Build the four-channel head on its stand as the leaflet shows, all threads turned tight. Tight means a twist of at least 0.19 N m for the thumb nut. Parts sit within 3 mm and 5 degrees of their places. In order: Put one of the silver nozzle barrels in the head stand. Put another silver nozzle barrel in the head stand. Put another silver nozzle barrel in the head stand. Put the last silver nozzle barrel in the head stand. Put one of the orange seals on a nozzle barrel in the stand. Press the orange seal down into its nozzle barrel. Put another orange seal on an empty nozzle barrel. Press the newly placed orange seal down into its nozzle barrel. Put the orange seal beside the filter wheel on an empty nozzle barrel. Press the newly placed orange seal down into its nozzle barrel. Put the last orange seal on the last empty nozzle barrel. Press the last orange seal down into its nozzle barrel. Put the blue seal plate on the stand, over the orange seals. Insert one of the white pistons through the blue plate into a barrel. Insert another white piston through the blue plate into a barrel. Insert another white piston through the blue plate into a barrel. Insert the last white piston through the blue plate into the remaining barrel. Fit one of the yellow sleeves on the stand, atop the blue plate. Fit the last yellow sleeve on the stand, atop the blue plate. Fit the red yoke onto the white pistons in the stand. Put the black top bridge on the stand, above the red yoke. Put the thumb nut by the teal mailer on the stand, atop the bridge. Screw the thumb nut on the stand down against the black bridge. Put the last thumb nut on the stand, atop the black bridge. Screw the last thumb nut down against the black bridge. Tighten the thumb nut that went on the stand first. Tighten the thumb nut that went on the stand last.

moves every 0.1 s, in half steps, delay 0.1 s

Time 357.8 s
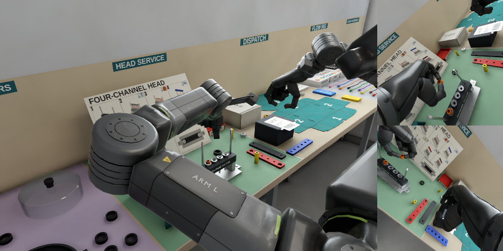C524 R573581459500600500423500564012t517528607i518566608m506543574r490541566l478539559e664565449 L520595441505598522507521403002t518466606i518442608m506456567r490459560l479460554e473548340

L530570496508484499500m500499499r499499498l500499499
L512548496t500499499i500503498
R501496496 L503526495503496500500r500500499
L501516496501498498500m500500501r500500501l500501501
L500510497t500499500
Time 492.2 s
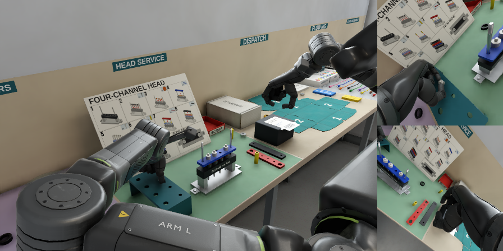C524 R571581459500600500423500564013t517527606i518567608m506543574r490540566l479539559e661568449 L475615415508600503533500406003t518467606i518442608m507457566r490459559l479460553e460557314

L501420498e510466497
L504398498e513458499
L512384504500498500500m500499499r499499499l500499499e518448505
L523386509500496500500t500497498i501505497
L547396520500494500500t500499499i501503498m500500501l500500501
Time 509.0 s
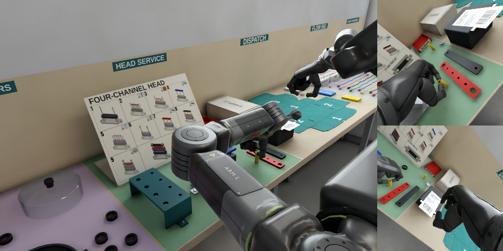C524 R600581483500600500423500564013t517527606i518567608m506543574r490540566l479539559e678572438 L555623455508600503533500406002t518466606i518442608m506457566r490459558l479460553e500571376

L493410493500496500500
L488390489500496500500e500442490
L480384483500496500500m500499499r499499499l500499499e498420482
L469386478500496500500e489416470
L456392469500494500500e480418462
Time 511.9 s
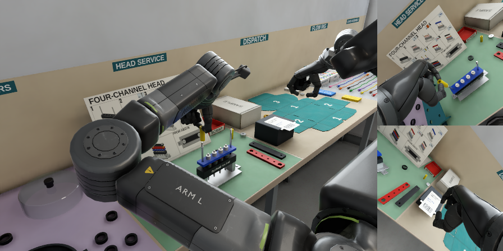C524 R600581483500600500423500564013t517527606i518567608m506543574r490540566l479539559e678572437 L506582424507600504550500413002t518466606i518442608m506456563r490458556l478458551e469550337

L498504496
L500502497503500502500
L498502499
L500504497
L500506497
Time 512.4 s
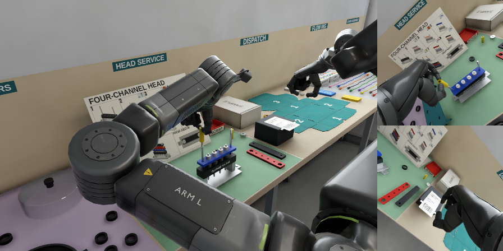C524 R600581483500600500423500564013t517527606i518567608m506543574r490540566l479539559e678572437 L506583424505600507550504414002t518466606i518442608m506456563r490458556l478458551e468550336

L500506497
hold
hold
Lt499496499i501507497m500499500r500499499
hold
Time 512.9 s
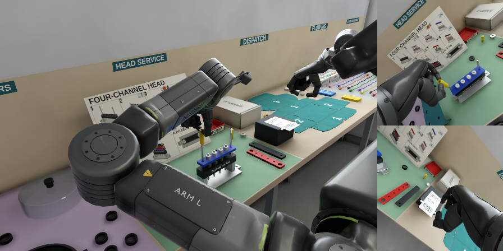C524 R600581483500600500423500564013t517527606i518567608m506543574r490540566l479539559e678572437 L506585424505600507550504414002t518466606i518442608m506456563r490458556l478458551e468551336

hold
hold
hold
L501508496
L502518494
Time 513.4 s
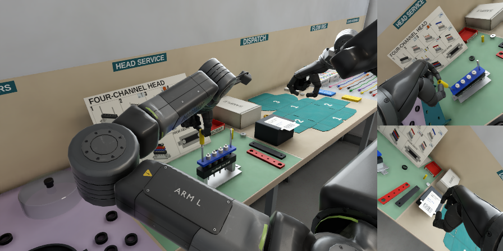C524 R600581483500600500423500564013t517527606i518567608m506543574r490540566l479539559e678572437 L506585424505600507550504414003t517467607i518443608m506455563r490457556l478458551e468551336

L501528496
L500530497
L500534497e497510500
L500532497
L501530496
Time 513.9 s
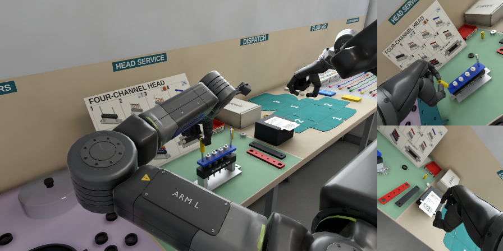C524 R600581483500600500423500564013t517527606i518567608m506543574r490540566l479539559e679572437 L506592424505600507550504414003t517467607i518443608m506455563r490457556l478458551e467554336

L500532497
L500530497
L500526497
L501514496
hold
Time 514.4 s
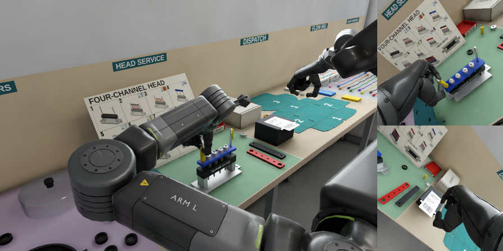C524 R600581483500600500423500564013t517527606i518567608m506543574r490540566l479539559e679572437 L506600424505600507550504413003t517467607i518443608m506455563r490457556l478458551e466558337

hold
hold
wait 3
R483504503500502500500t500499500i500501500 Lt501498499i501503498
R464514509499502502500 Lt499500500i500501500
R436526519499504502500 Lt500501500i500499500
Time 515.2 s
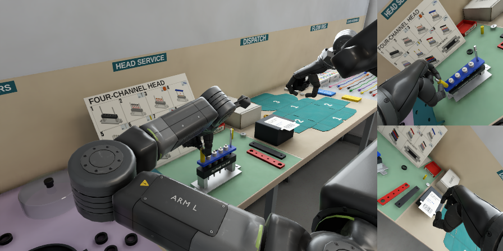C524 R598582484500600499424500565013t517527606i518567608m506543574r490540566l479539559e678572438 L506600424505600507550504414003t517467607i518442608m506455563r490457556l478458551e466558337

R418534526498506503500 L500496497t500502500i500499500
R403542530498506503500 L500480497t500503500i500498500
R402544532498506503500e435500540 L496460495t500503500i500497500
R401544531498506503500 L489436485500500500500t500508501i499490499m500501504r500501504l500501503
R403544530498508503500 L479426468t500506500i499491499m500502507r500501503e496464468
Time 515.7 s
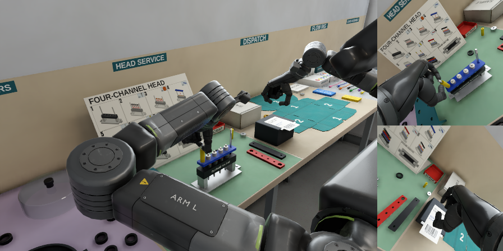C524 R577592491498600497427501568014t517526606i518567608m506543574r490540566l479539559e665573447 L506595423505600507550504414009t517470607i518439608m506455563r490457556l478458551e466557336

R403546530499508504500 L460438443499500502500t500503499m500502507r500502507l501502506
R402548532499506504500 L446458421496500502500t500500499m500500506r500501504l500501503
R403552530498506503500 L434478410496500502500m500500505l500500503
R405554531499506502500 L430482407496500502500r500500502l500500502
R417558528500506503500 L432486409496502502500r500500502e483514398
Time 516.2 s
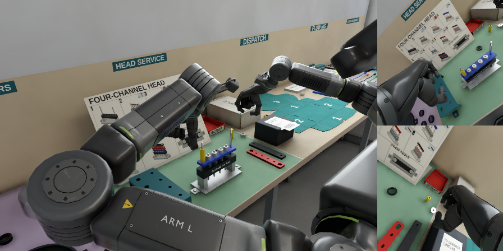C524 R553605499495600494431501572014t517526606i518568608m506543574r490540566l479539559e645575455 L494584407504600505550503414016t517475606i517431607m506457573r490459562l478460557e462553321

R432558521500506503500 L435486408495500504500r500500502e489514397
R460552511 L435486408495500504500r500500502l501500501e495518399
R485540504 L435488408495500504500e501522401
R500524500 L435492411
L441494417496500502500l500501501
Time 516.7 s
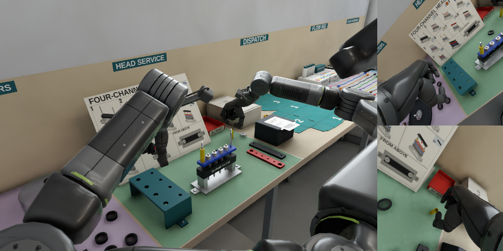C524 R541618503494600494433500574014t517526606i518568608m506543574r490540566l479539559e632580457 L477581385501600502550501413016t517475606i517431607m506457574r490459565l479460559e460557295

L453494435496500502500
L468496455
L484496477r500500501
hold
L501498498
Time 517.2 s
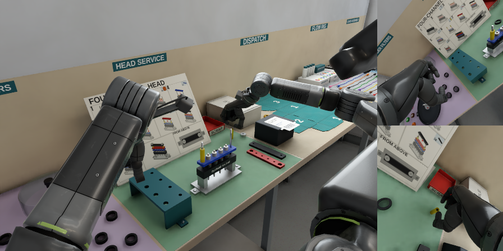C524 R541618503494600494433500574014t517526606i518568608m506543574r490540566l479539559e632581457 L468581372500600500550500413016t517475606i517431607m506457574r490459566l478461560e462563280

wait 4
R502498501 L503498500
hold
L503498500
R501496498
hold
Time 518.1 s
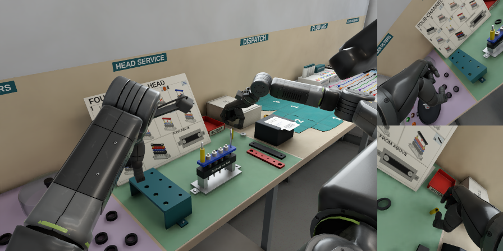C524 R541618503494600494433500574014t517526606i518568608m506543574r490540566l479539559e632581457 L468581373500600500550500413016t517475606i517431607m506457574r490459566l478461560e462562280

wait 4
R504510498
R505522496
R505530496
R502526497
R501516498
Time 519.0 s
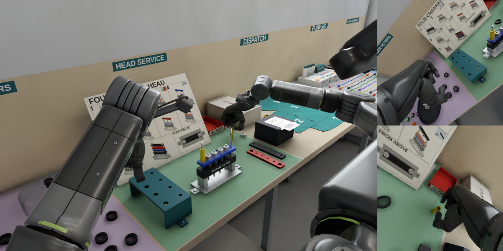C524 R541622503494600494433500574014t517526606i518568608m506543574r490540566l479539559e633582457 L468581373500600500550500413016t517475606i517431607m506457574r490459566l478461560e462562280

R501504498
hold
hold
Rt500505500i500495500
hold
Ri500495500
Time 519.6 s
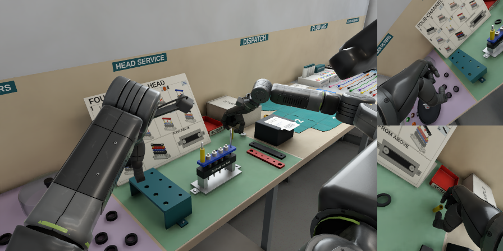C524 R541624503494600494433500574013t517527606i518567608m506543574r490540566l479539559e633583457 L468581373500600500550500413016t517475606i517431607m506457574r490459566l478461560e462562280

Ri500495500
Rt500501500i500495500
Rt500502500i500495500
Rt500503500i500495500
Rt500504500i501495500
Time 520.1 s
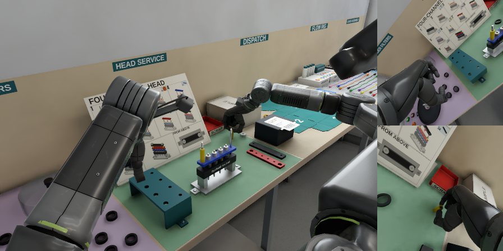C524 R541624503494600494433500574004t517532606i518559608m506543574r490540566l479539559e633583457 L468581373500600500550500413016t517475606i517431607m506457574r490459566l478461560e462562280

Rt500500499i500498499
Rt501502498i501497497m500500498r500500498l500500499
Rt501504497i501495496m500500497r500500497l500500497
Ri501496497m500500497
Rt500505498i501494497m500500497r500500497
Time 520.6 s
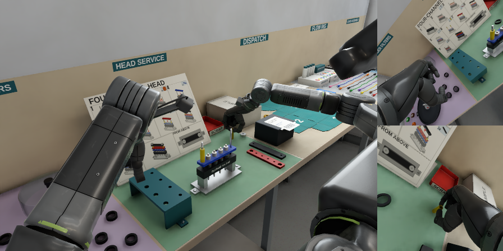C524 R541624503494600494433500574002t518533606i519557608m506543572r490540565l479540558e633583457 L468581373500600500550500413016t517475606i517431607m506457574r490459566l478461560e462562280

Rm500500497r500500497l501501498
Rm500500497l501501498
Rm500500497r500500497l501501498
Rm500500497l500500498
R501494498m500500497r500501497l500500498
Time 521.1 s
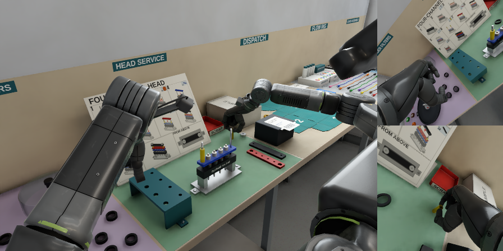C524 R541624503494600494433500574002t518534606i518558608m506543567r490540560l479541554e633583457 L468581373500600500550500413016t517475606i517431607m506457574r490459566l478461560e462562280

R501480496
R500460490t500504498m500501498r500501498l500501498
R497438466499498502500e504472501
R491426440499496502500e507466500
R487420420500494500500m500501499r500501499
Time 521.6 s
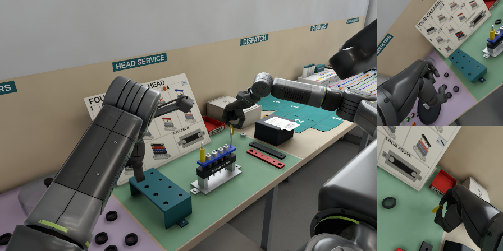C524 R540616499493600494432500574002t518534606i518558608m506544564r490541557l478541551e634581457 L468581373500600500550500413016t517475606i517431607m506457574r490459566l478461560e462562280

R486424415501494498500
R486426412500494500500
R485430409498494499500m500500499r499501499
R485430406498492499500
R484432404498492499500
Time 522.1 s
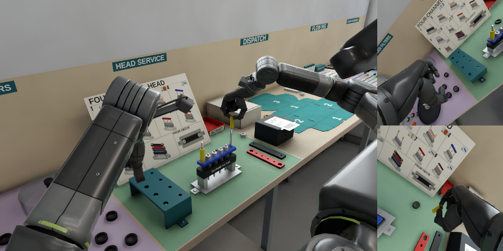C524 R537598478494600494429500570002t518534606i518558608m506545563r490542556l478541551e634573457 L468581373500600500550500413016t517475606i517431607m506457574r490459566l478461560e462562280

R483434403500494500500e477460498
R484436404500494500500
R484440404500494500500
R485448406497492500500
R488468423
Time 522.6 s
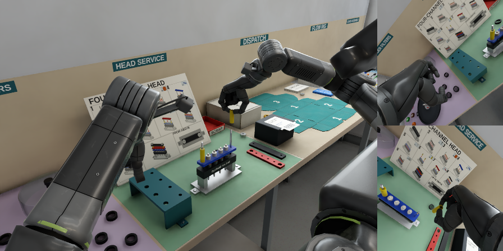C524 R532582454494600494425499566002t518534606i518558608m506545562r490542556l478542551e627564456 L468581373500600500550500413016t517475606i517431607m506457574r490459566l478461560e462562280

R492488445500496500500
R498502472
R501508488
R502510497
R503510500
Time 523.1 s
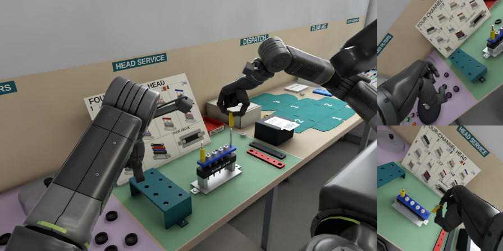C524 R531581444494600494423500564002t518534606i518558608m506545562r490542556l478542551e622561456 L468581373500600500550500413016t517475606i517431607m506457574r490459566l478461560e462562280

hold
hold
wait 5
R504500501502500504500
R504502501505500506500
R504504501
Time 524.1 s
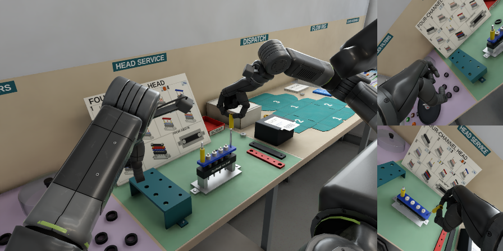C524 R531582444494600494423499564002t518534606i518558608m506545562r490542556l478542551e623562456 L468581373500600500550500413016t517475606i517431607m506457574r490459566l478461560e462562280

R503504500
R500504500
R501504498
R503506500
R503506500
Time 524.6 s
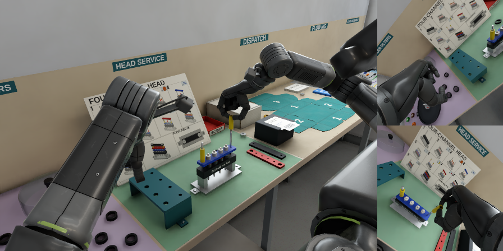C524 R531584444492600496423496564002t518534606i518558608m506545562r490542556l478542551e624563456 L468581373500600500550500413016t517475606i517431607m506457574r490459566l478461560e462562280

R503504500
hold
hold
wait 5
R503508500
R503518500
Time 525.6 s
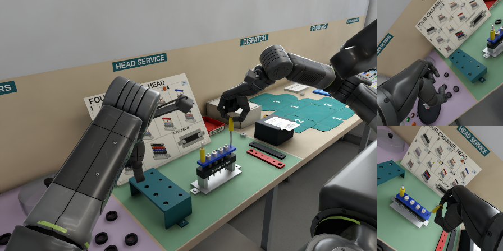C524 R531585444492600496423496564002t518534606i518558608m506545562r490542556l478542551e624564456 L468581373500600500550500413016t517475606i517431607m506457574r490459566l478461560e462562280

R503528500
R503530500
R503532500
R501532498e504510501
R501532498
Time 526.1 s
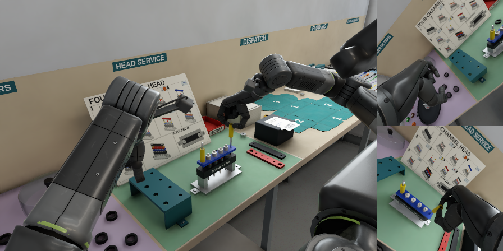C524 R531591444492600496423496564002t518534606i518558608m506545562r490542556l478542551e625568457 L468581373500600500550500413016t517475606i517431607m506457574r490459566l478461560e462562280

R503532500
R503530500
R503526500
R503516500
hold
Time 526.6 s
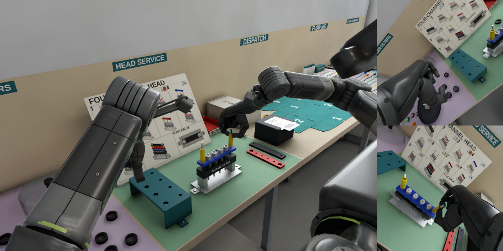C524 R531600444492600496423496564002t518534606i518558608m506545562r490542556l478542551e627571457 L468581373500600500550500413016t517475606i517431607m506457574r490459566l478461560e462562280

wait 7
R503500500
hold
hold
hold
hold
hold
Rt500502499i501497498
Rt500500501i500499500
Rt500499500i500501500
Rt500498500i500502500
Rt500497501i500503500
Rt500496501i499503500
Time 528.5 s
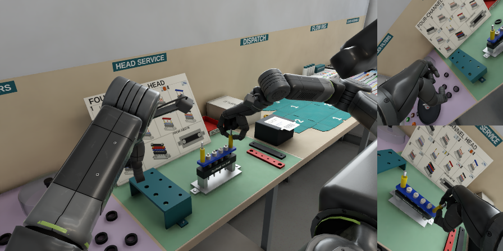C524 R531601444492600496423496564005t518532606i518559608m506545562r490542556l478542551e627571457 L468581373500600500550500413016t517475606i517431607m506457574r490459566l478461560e462562280

Rt499492501i498509500m500499504r500500503l500499502
Rt499489500i498512499m500498507r500499504l501498505
Rt499492500m500498508r500498507l500499504
Ri499506500m500500506
Rt500499499m500501505r500500503l500500502
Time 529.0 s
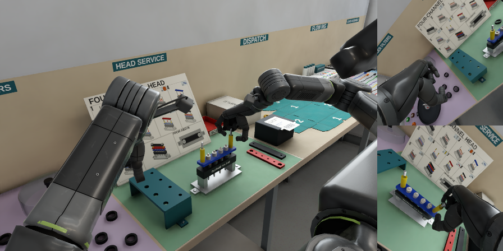C524 R531601444492600496423496564022t517521607i517572607m506543570r490541562l478540555e627571457 L468581373500600500550500413016t517475606i517431607m506457574r490459566l478461560e462562280

Rr500500502
Rm500500502r500500502
Rr500500502l501500502
R503488500r500500502
R503472500
R507450500502494501500l500500501
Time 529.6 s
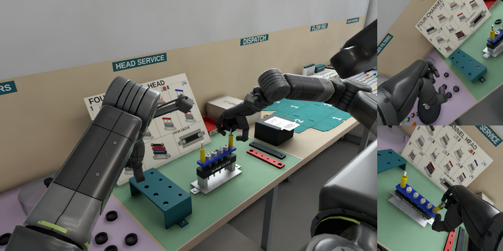C524 R531600444492600496423496564023t517520606i516574608m506544574r490541565l479540558e627571457 L468581373500600500550500413016t517475606i517431607m506457574r490459566l478461560e462562280

R516430501503484500500l500499501
R537440506506468499500
R559470510507450497500
R577508512508438499500
R584528512508432499500e605534483
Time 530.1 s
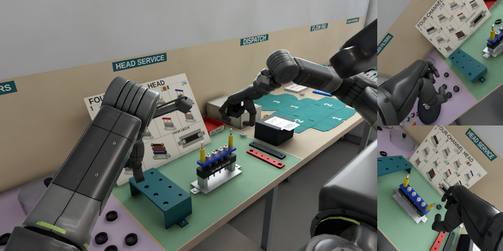C524 R537588445493600498412495547023t517520606i516574608m506543574r490540566l478539559e634568457 L468581372500600500550500413016t517475606i517431607m506457574r490459566l478461560e462562280

R582542511508430499500e596532477
R580548512510430497500
R578556511510430497500
R578564511510430497500
R574574510508434499500
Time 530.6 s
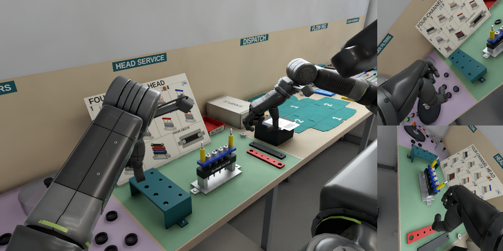C524 R557599449495600502401496490023t517520606i516574608m506543574r490540566l478539559e656576451 L468581373500600500550500413016t517475606i517431607m506457574r490459566l478461560e462562280

R568582511508436499500
R556584507508444499500
R538584505508454499500
R522572500506468499500
R509554501503484500500
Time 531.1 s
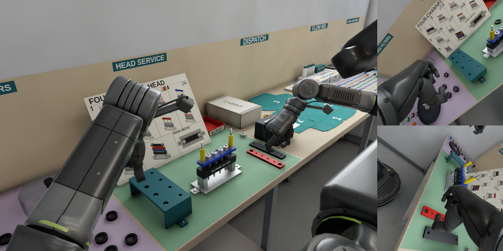C524 R572619451494600506418499443023t517520606i516574608m506543574r490540566l478539559e666582446 L468581373500600500550500413016t517475606i517431607m506457574r490459566l478461560e462562280

R503532500
R501514498
hold
hold
hold
hold
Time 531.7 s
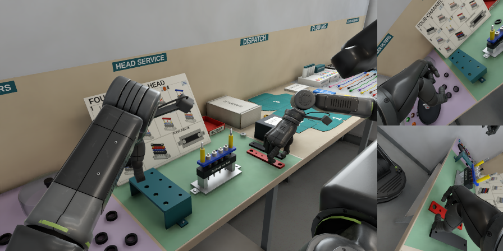C524 R573627451494600507422500438023t517520606i516574608m506543574r490540566l478539559e666585446 L468581373500600500550500413016t517475606i517431607m506457574r490459566l478461560e462562280

hold
hold
hold
hold
hold
R500498497
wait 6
R501510498
R501520498
R502526497e504500498
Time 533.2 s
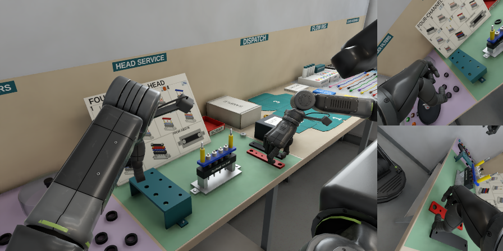C524 R573628451494600507422500438023t517520606i516574608m506543574r490540566l478539559e666585446 L468581373500600500550500413016t517475606i517431607m506457574r490459566l478461560e462562280

R501522498e500498500
R501514498
hold
hold
Rt500503500i500497500
Rt500505500i500495500
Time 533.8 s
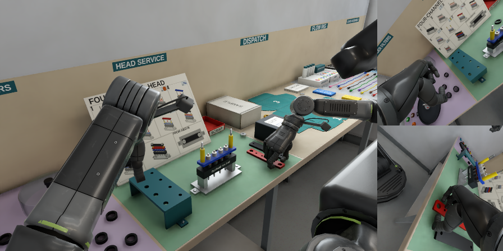C524 R573632451494600507422500438023t517520606i516574607m506543574r490540566l478539559e667585445 L468581373500600500550500413016t517475606i517431607m506457574r490459566l478461560e462562280

hold
Ri500495500
Rt500502500i500495500
hold
Rt500499500i500499500
Rt501503499i501496498m500500498r500500498l501501498
Rt500507498i501493497m500500497r500500497
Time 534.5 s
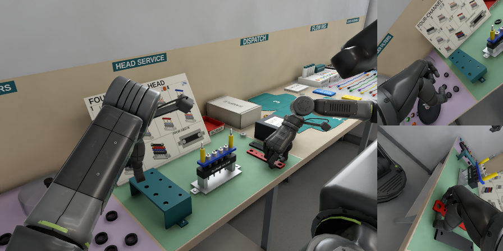C524 R573632451494600507422500438016t517525606i517568608m506543574r490540566l478539559e667585445 L468581373500600500550500413016t517475606i517431607m506457574r490459566l478461560e462562280

Ri501492497m500500497l501501497
Rt501509497i502491497m500500497r500500497
Rm500500497r500500497l500500498
Rm500500497l500500498
Ri501490497m500500497r500500497l500500498
